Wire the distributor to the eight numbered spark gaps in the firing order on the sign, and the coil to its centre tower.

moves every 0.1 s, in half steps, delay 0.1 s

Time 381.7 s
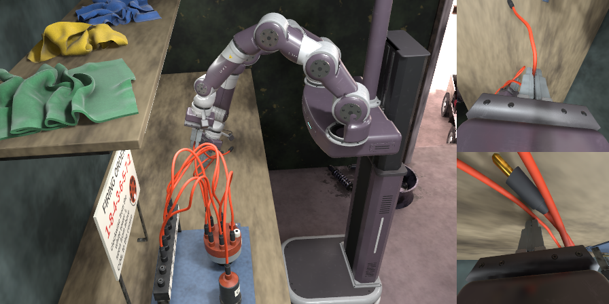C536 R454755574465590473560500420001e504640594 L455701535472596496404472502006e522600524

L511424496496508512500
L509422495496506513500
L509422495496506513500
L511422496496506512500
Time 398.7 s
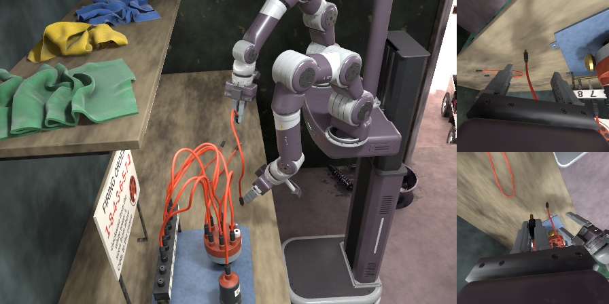C536 R493682541484598488592510461014e547585582 L505727498457582537435500424066e531610477

L489550530512502493500
L485564539516502490500
L482566540515500492500
L484558537512498493489
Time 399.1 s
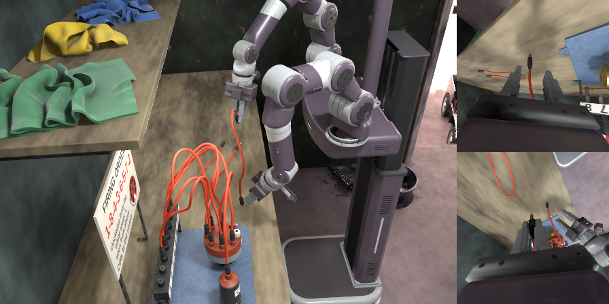C536 R493682541484598488592510461014e547585582 L503737504461581544435510425045e523621476

L487544531510498494500
L486530524506500496500
L483522521503500499500
L480520522
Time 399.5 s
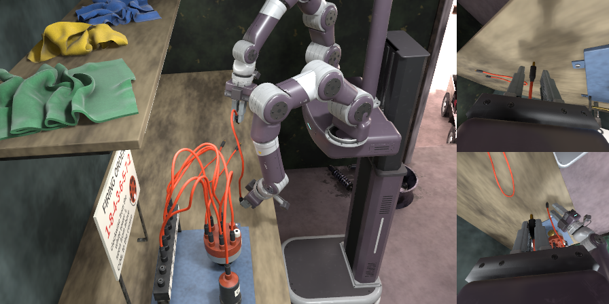C536 R493682541484598488592510461014e547585582 L499747510465579550436519426034e516632479

L480516522500498500500
L481512520
L489506513
hold
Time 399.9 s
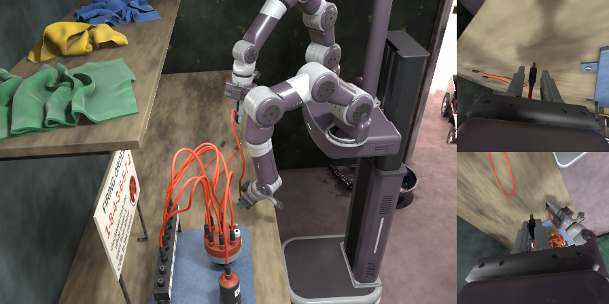C536 R493682541484598488592510461014e547585582 L494751514464579551436519425034e512636483

hold
L502498501
L501498503500500500466
hold
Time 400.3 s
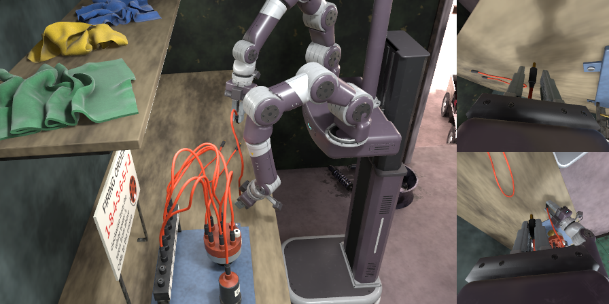C536 R493682541484598488592510461014e547585582 L494752515464579550436519425034e512637484

L502498501
hold
hold
hold
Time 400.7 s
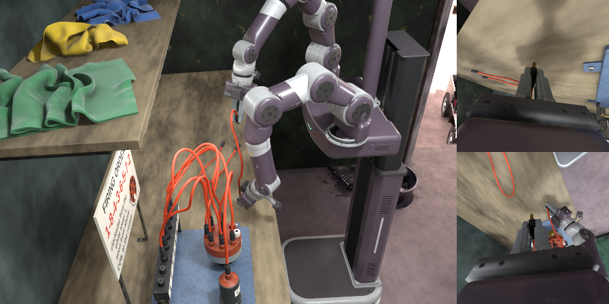C536 R493682541484598488592510461014e547585582 L494752515464579551436519425013e512637484

R502500514499502506500 L502484501
R501506530501504512500 L502468501
R503510548500506518500 L503450504
R504514560497508523500 L504434506
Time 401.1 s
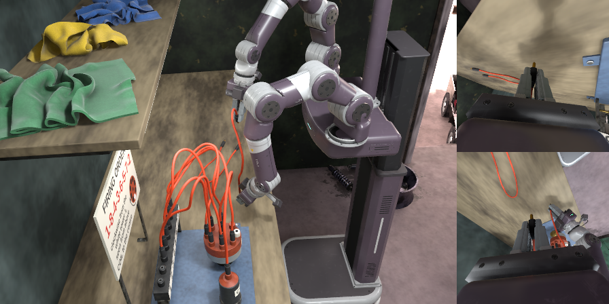C536 R493683544479597489590515459014e548584583 L494747515464579550437519425013e513634484

R506518570492508525500 L505422512495502502500
R508518575489510523500 L507416517492502503500
R510518574485512517500 L507416521492500503500
R508518571481514511500 L507418521492500503500
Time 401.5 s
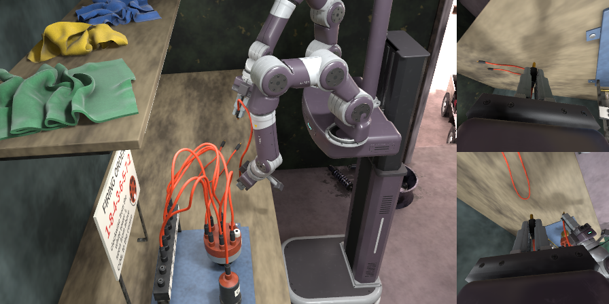C536 R494687559462591484584526452014e554582591 L495731517464580547436515424013e518617489

R505516563479516505500 L507426521491500505500
R505514554481516502500 L508436520493498505500
R506514547480516499500 L506436519494498504500
R507512548477518497500 L507428521494496504500
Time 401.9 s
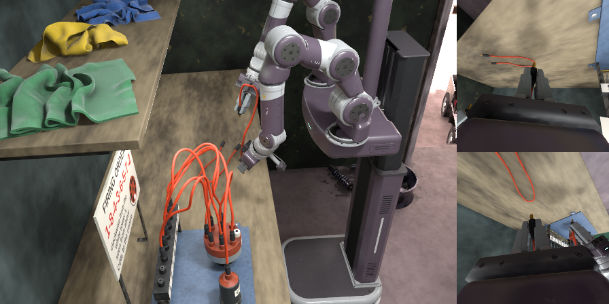C536 R495691571457587475577521439014e551580595 L496716521460582541437508423013e527601498

R508512546476520495500 L511422528493496505500
R508510542476520495500e482508527 L511424528495494506500
R507508535480518495500e488508525 L509432522496496507500
R506506525485514495500e492506521 L505448516497496505500
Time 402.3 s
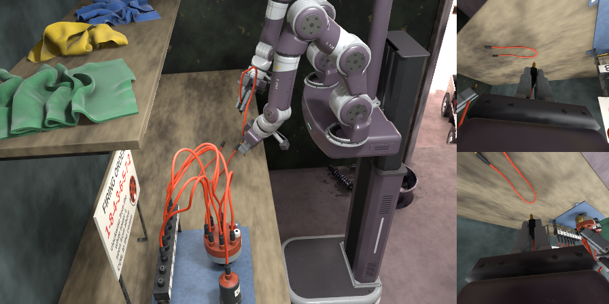C536 R496694580456583466568506427014e547581601 L498700526456582535440502420013e542588506

R504502515490508497500e496504513 L502466510
R501500507496504500500e499502506
Re500500500 L500496500
hold
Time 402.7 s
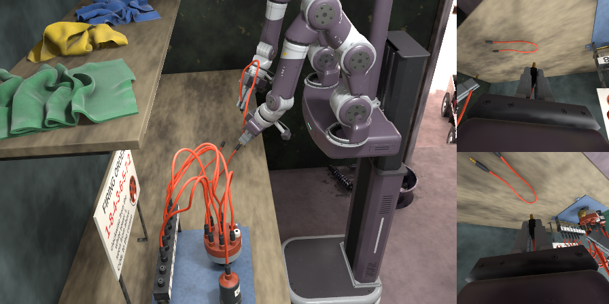C536 R497695583455582463564500423014e545582604 L498695527454582534441500419013e550583509

hold
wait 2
R503500499 L503498499
R501500498
hold
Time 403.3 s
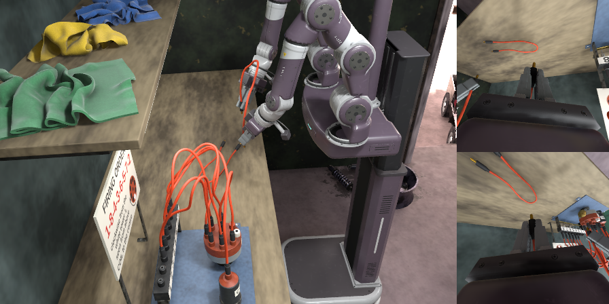C536 R497695583455582464564500423014e545582604 L498695527454582534441500419013e550583509

hold
hold
B500503500
B499511500
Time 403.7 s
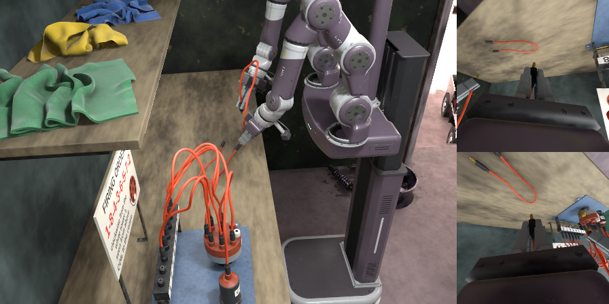C536 R496695583455582463564500423014e545582604 L498695527454582534441500419013e550583509

B498521500
B497530501
B496539501
B496547501
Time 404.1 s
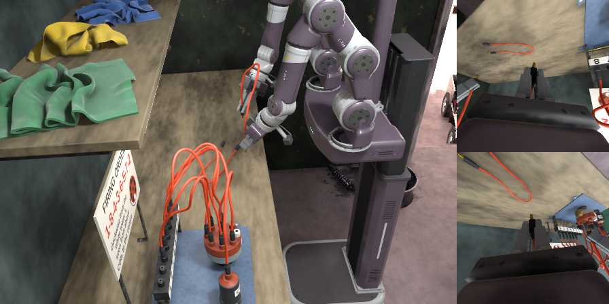C536 R497695573456582463564500423014e546582596 L499695518454582534441500419013e551583501

B495555501
B494560501
B494565501
B494568501
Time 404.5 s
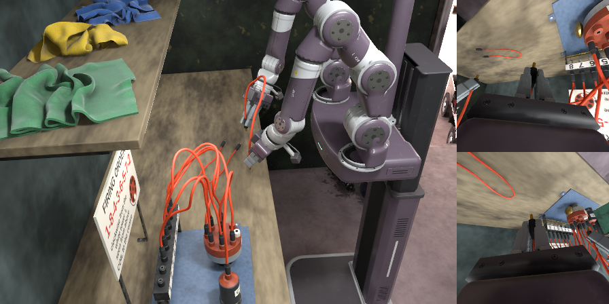C536 R500695549456582463564500423014e549582574 L502695493454582534441500419013e554583478

B494570502
B493569502
B493568501
B494566501
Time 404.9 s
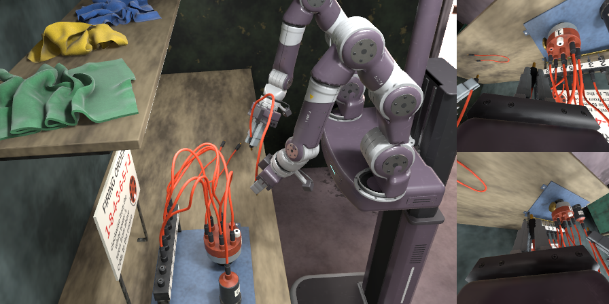C536 R504695518456582463564500423014e552582544 L506695463454582534442500419013e558583449

B495562501
B495556501
B495549501
B496542501
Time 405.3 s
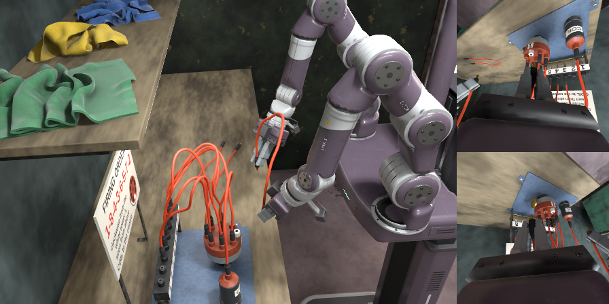C536 R507695492456582463565501424014e555582517 L510695437454582534442500419013e562583422

B497534501
B498524501
B499514500
hold
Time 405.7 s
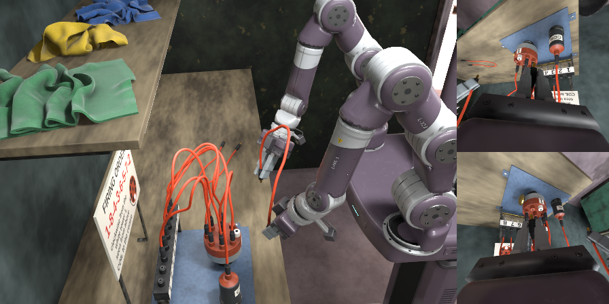C536 R509695479456582463565501424014e557582502 L512695423453582533442500419013e564583407

R501500507
hold
hold
hold
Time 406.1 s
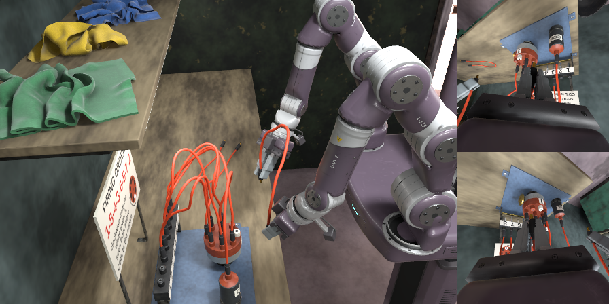C536 R509695480456582463565500424014e557582501 L511695424453582533442500419013e564583406

hold
hold
hold
hold
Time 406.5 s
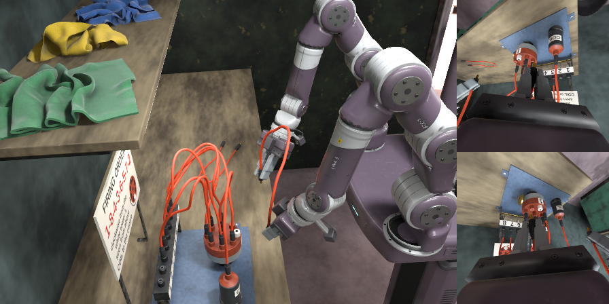C536 R509695479456582463565500424014e557582501 L512695423453582533442500419013e564583406

R498498495500504500500 L500502496500502500500
R493498488499506502500 L497506487499506502500
R486500478499510502500e502506483 L492510476501508503500e485512481
R477504471499514502500 L488512470501510503500
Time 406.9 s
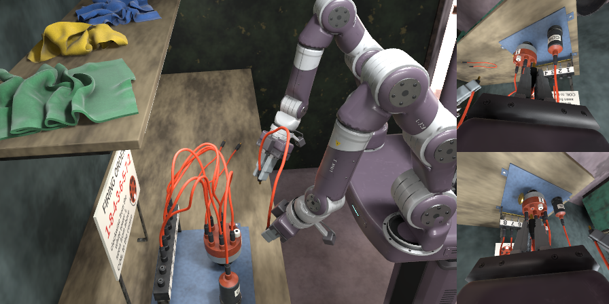C536 R507695477454581465561500421014e557583499 L511696421454582535439500421013e562584403

R456512458499514502500 L486516464501514503500
R440522450498512499500 L485518462501516503500
R435532450498506499500 L486520464502514501500
R440534459 L489516468502512501500
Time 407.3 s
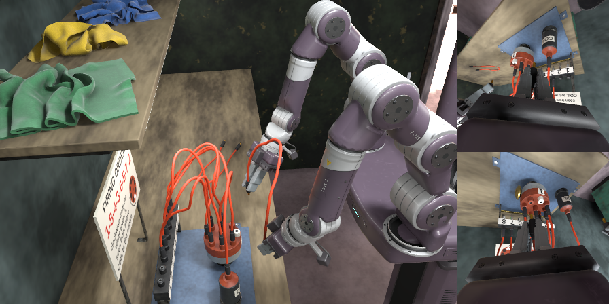C536 R497699468452582468554500416014e552586494 L508699414457581540432499427013e556587398

R455530473 L494510477502510501500
R470526483499502502500 L496506485500508500500
R483528489 L501502494
R489530495
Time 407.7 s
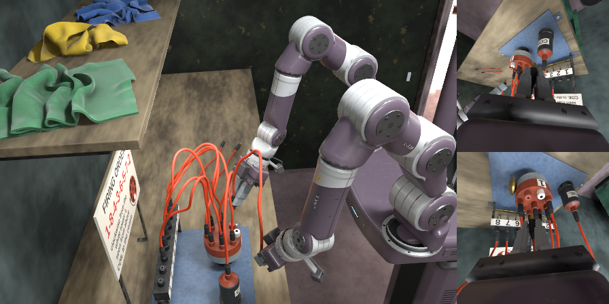C536 R488706462451581469554500416014e542593488 L506702410460580544427500432013e552590392

R493530496
R496530498
R498518499
hold
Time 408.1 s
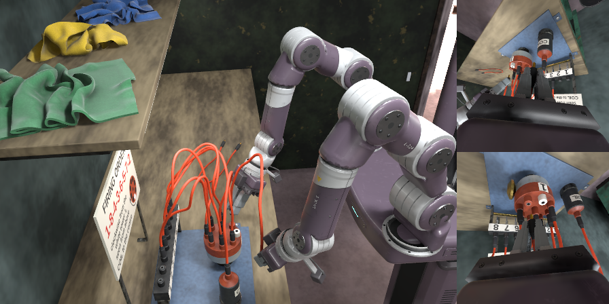C536 R486713461451581469554500416014e537599486 L506702410460580544427500432013e552590392

hold
hold
hold
hold
L499498502
